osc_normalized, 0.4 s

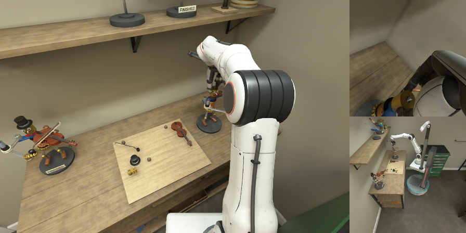R 770 -66 282, -1 0 -100, 69 -72 0, 20, tips 21 38 176, 21 94 178, 9 64 89, -14 61 79, -31 59 72. Base. Head 0 45. Camera 24 156 803, 71 0 -71, 0 -100 0

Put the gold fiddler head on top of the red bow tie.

[-0.005, -0.004, 0.004, 0.000, 0.000, 0.000, 0.64, -0.001, -0.086, 0.017, -0.010, 0.087, 0.017, 0.000, 0.000, 0.000, 0.000, 0.000, 0.000, 0.000, 0.000, 0.000, 0.000, 0.000, 0.000, 0.000, 0.000]
